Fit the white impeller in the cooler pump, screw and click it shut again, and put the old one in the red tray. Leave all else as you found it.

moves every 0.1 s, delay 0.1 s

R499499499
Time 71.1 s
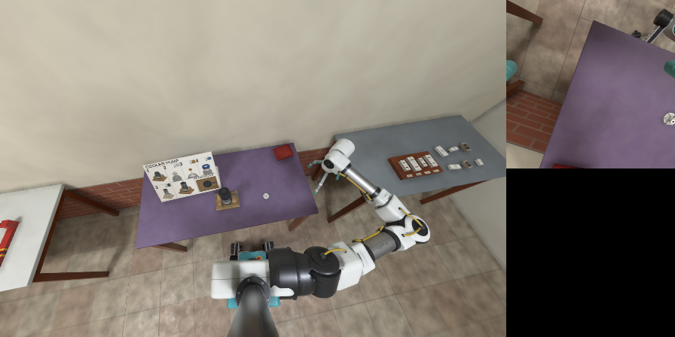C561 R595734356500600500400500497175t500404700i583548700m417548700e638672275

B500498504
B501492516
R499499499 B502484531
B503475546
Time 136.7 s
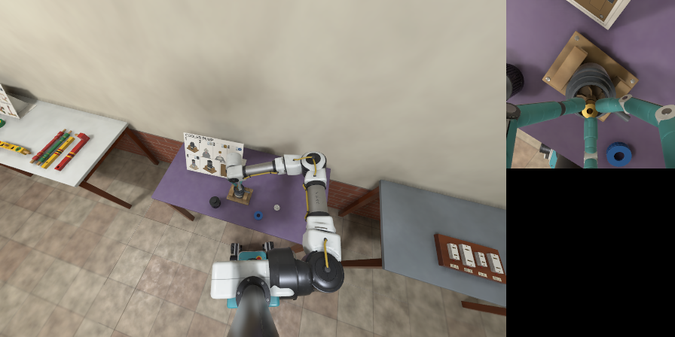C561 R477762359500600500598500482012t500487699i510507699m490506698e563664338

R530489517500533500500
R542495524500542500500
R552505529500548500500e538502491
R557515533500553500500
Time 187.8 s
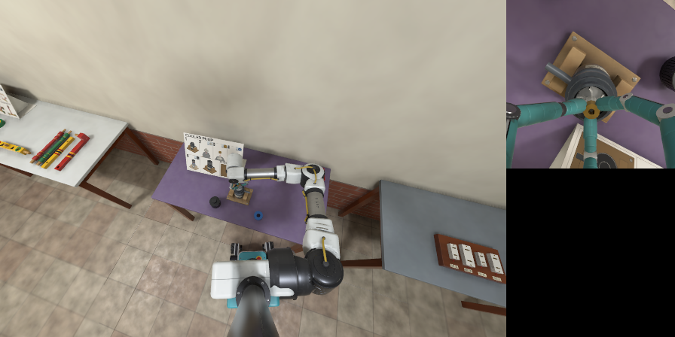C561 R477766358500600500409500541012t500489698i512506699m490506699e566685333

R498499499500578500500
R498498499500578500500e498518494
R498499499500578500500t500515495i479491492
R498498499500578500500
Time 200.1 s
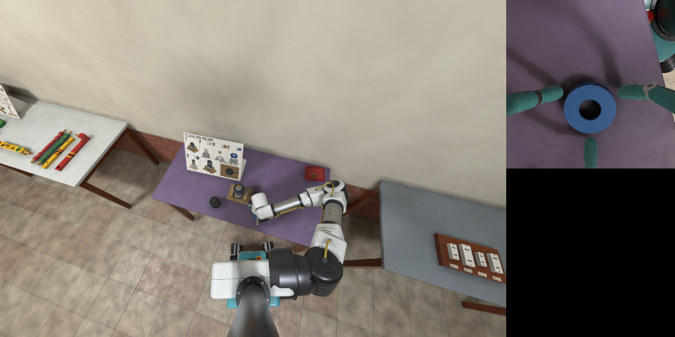C561 R508801321500600500408500460066t500461700i534519700m466520700e593695319

Rt500506500i495497500m504497500
Rt500505500m505497500
Rt500506500i495497500m505497500
Rt500505499i494496499m506497499
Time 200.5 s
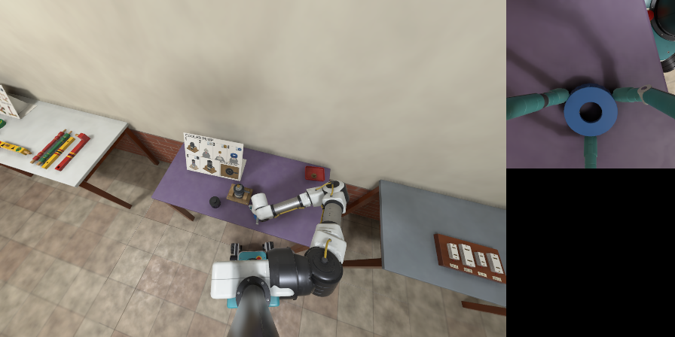C561 R508802321500600500408499461055t500467700i530517700m470517700e593695319

Rt500516496i480489494m519489495
R500499499t500526492i468481488m531482489
Rt500528491i463478486m536479486
R500498499500499500500i464478486
R499493499500495500500
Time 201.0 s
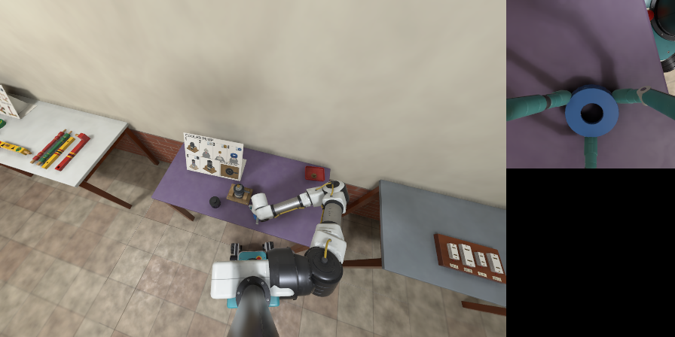C561 R509802321500600500408499461052t500470699i528517699m471517700e593695319

R499486499500489500500m536479486
R498475500500478499500
R498464501500467499500
R495450504500456499500e498453520
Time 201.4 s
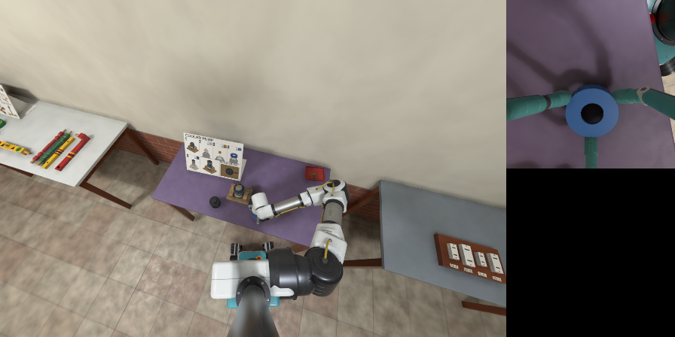C561 R508798321500600500414500450052t500470698i528517699m471517700e593691321

R491440509500448500500e495443522
R485435515500442500500e489435524
R480434522500437500500
R474438529500433499500
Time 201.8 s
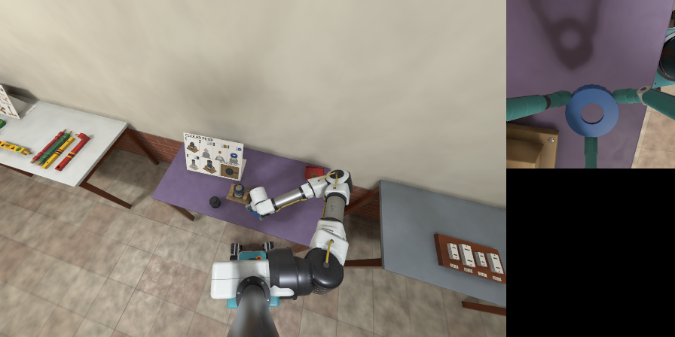C561 R506781325499600500452500413052t500470698i528517699m471517699e590673329

R469444536500431499500
R463452542500430499500
R458460546500431500500
R456468549500432500500
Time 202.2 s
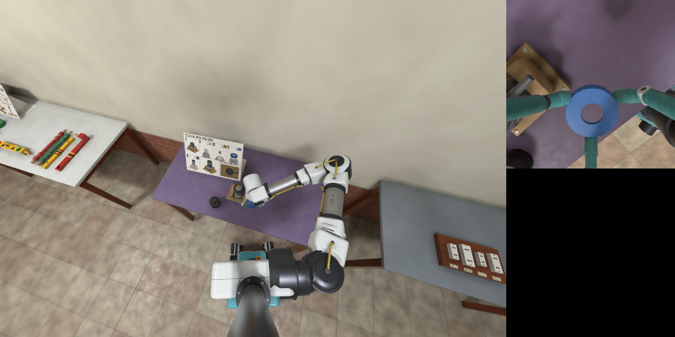C561 R497764336500600500521500402052t500470698i528517699m471517699e580657334

R455477550500435500500t500525493i464479486m537480486
R457487548500439500500
R461496544500443500500e460498508
R469505534500450500500e466504506
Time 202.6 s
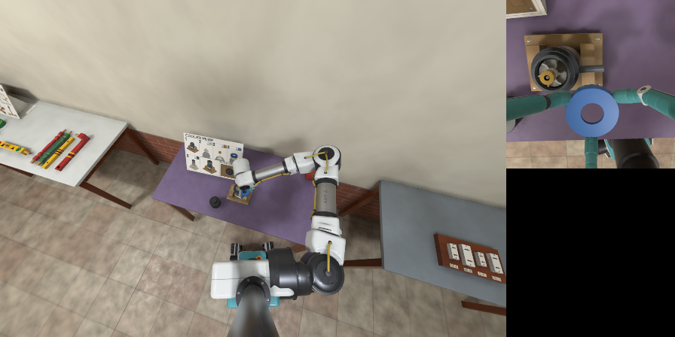C561 R484758351500600499577499437052t500470698i528517699m471518700e567652338

R478512524501458501500e477509504
R487516513501472501500e486511502
R494517506501484501500
R497515502
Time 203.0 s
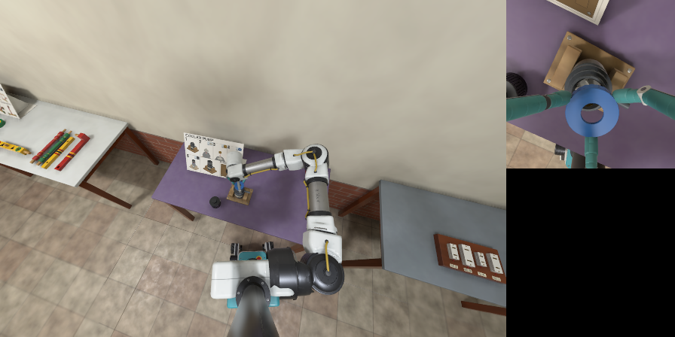C561 R478761358500600499596500474052t500470698i528517699m471518700e561655339

R499513500
R499509499
Ri463480486
hold
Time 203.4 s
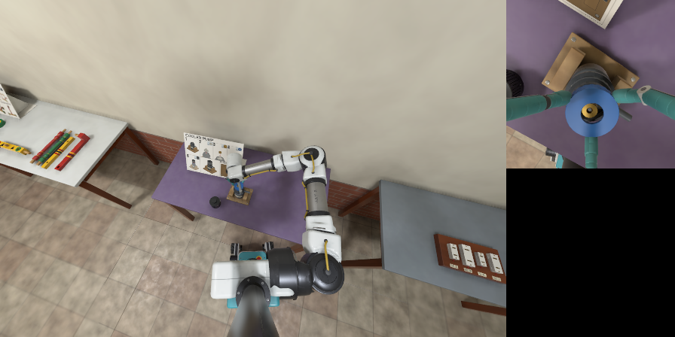C561 R478765359500600500597500477052t500470698i528517699m471518700e560657339

hold
hold
R498500499
R497501499
R496502499
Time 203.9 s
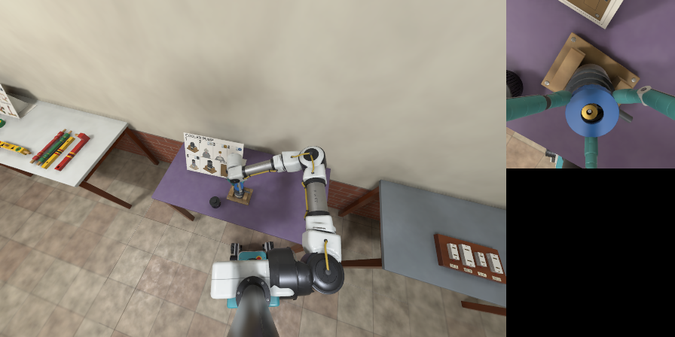C561 R477766359500600500597500477052t500470698i528517699m471517700e560657339

R497504499
R498505499
R499506499
R499507499
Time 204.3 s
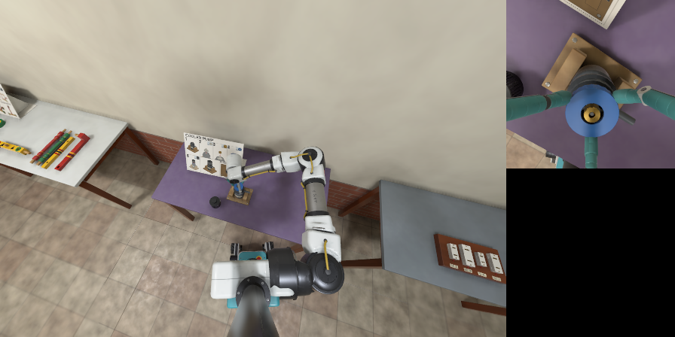C561 R477767359500600500597500477052t500470698i528517699m471517700e559658339

R499507499
R499506499
hold
Rt500524493i463480486m537481486
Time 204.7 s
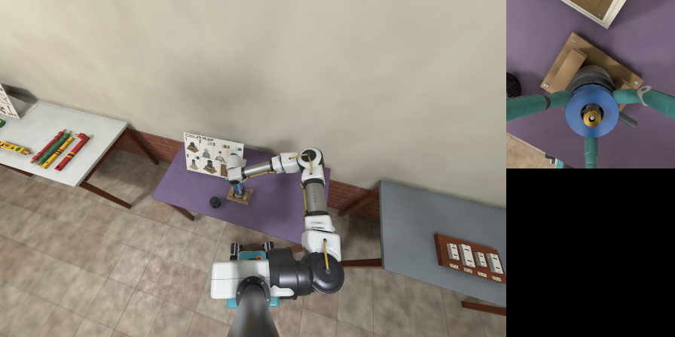C561 R477769359500600500597500477052t500470699i528517699m471517699e558660339

hold
hold
R499501500500523500500
R500501500500546500500e501504500
R500501500500566500500
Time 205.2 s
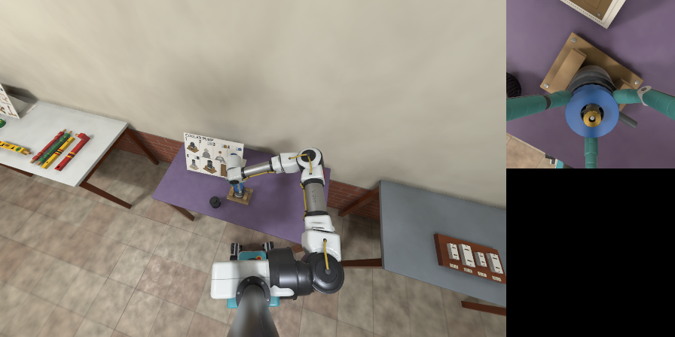C561 R477769359500600500595500469052t500470698i528517699m472518699e558660339

R501501500500575500500
R501501500500579500500
R501501500500580500500e505508499
R501501499501581500500
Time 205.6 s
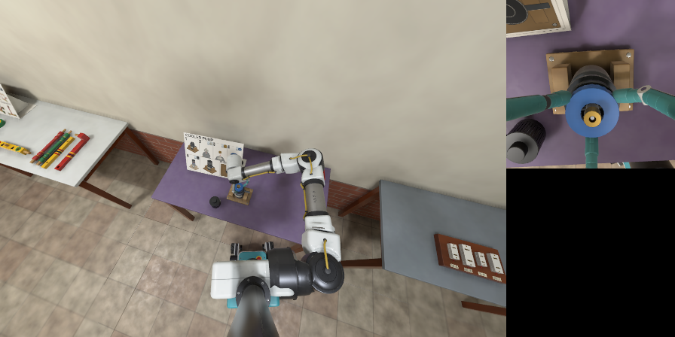C561 R477769359500600499548499412052t500470698i528517699m472518699e560662339

R501501499501581500500
R501501498501581500500e505508499
R501501498500581500500t500524494i462482486
R501501498500581500500
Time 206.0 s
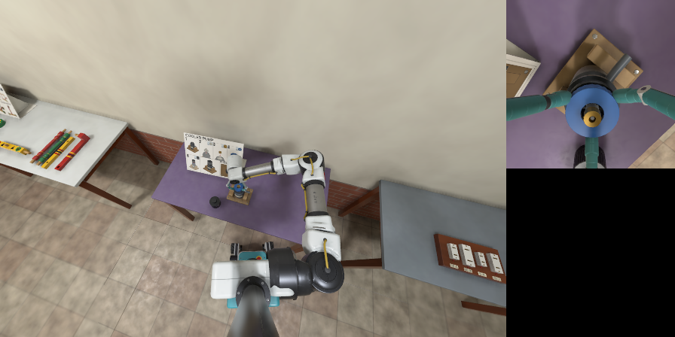C561 R477769359500600500467500406052t500470698i528517699m472518699e561664338

R501501498500580500500
R500501497500580500500e505511498
R500501497500580500500
R499501497500581499500
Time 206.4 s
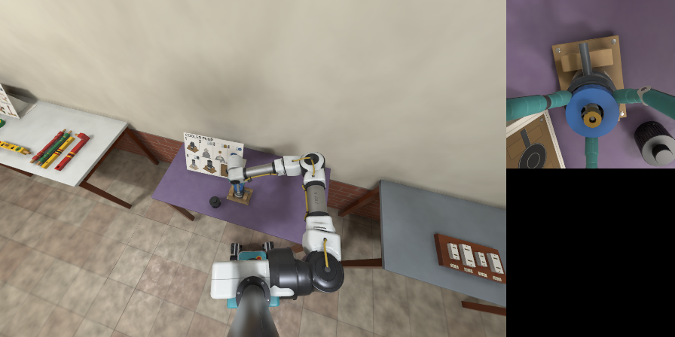C561 R478769359499600500408499461052t500470699i528517699m472518699e563667338

R499501497500581499500e502512498
R499501497500581500500
R498501498500581500500
R498501498500581500500e503515497
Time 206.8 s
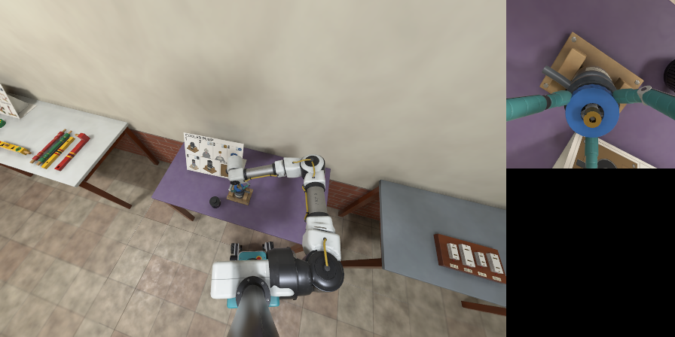C561 R478770358500600500409500542052t500470699i528517699m472518699e564671337

R498501498499581500500
R498501499499580500500e502513497
R497501499499580500500
R497501499500580500500
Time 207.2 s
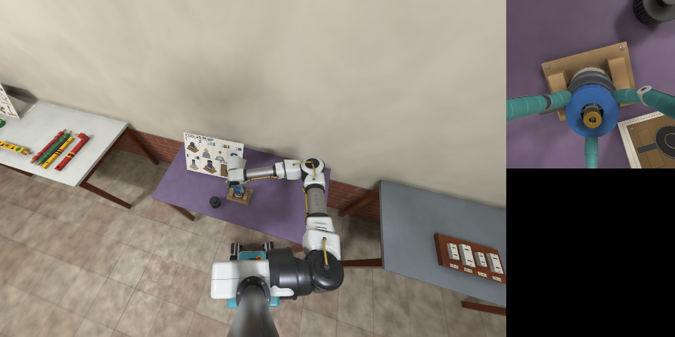C561 R477770358499600500470500595052t500470699i528517699m472518699e564675336

R497501499500581499500e500516496
R498501500500581500500
R498501500500581500500e500516496
R498501501500581500500
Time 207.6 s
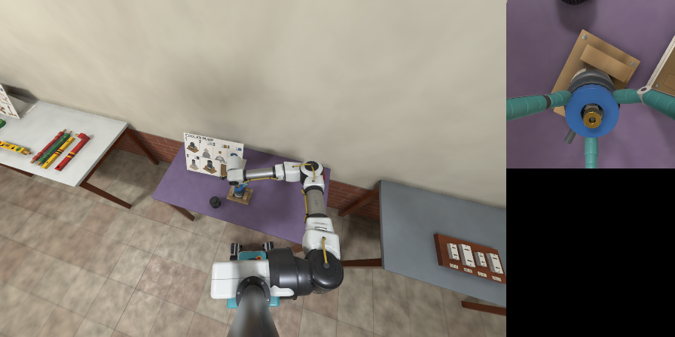C561 R477770358500600500551500586052t500470699i528518699m471518699e564680335

R499501501500577500500
R499501500500558500500e501513496
hold
hold
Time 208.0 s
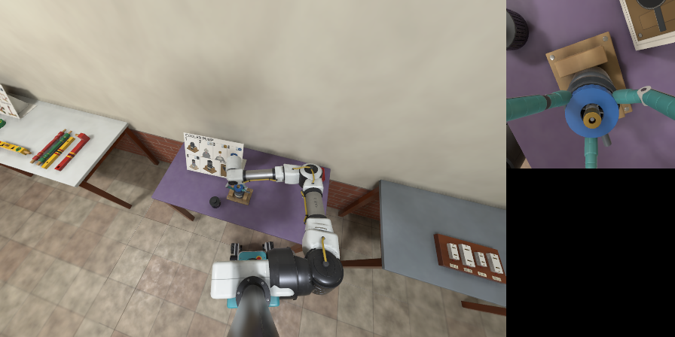C561 R477770359500600500595500530052t500470699i528518699m471518699e564684334

hold
hold
hold
R500500499500499500500t500518496i471486491m529486491
